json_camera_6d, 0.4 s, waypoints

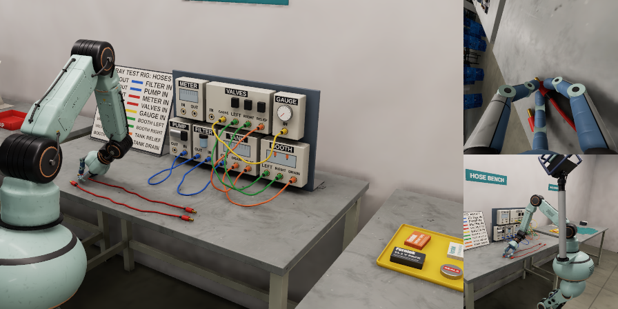R -558 74 1890, -67 42 61, 51 86 -4, 11, tips 0 -11 147, 14 6 146, -14 6 146. Base. Camera 748, 1 -94 -35
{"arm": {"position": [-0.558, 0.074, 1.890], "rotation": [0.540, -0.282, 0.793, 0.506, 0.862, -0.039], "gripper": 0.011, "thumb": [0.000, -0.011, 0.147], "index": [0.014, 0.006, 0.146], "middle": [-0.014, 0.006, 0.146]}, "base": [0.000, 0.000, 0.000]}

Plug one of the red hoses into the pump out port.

{"arm": {"position": [-0.545, 0.033, 1.881], "rotation": [0.540, -0.282, 0.793, 0.506, 0.861, -0.039], "gripper": 0.000, "thumb": [0.000, -0.009, 0.146], "index": [0.003, 0.005, 0.142], "middle": [-0.004, 0.004, 0.142]}, "base": [0.000, 0.000, 0.000]}
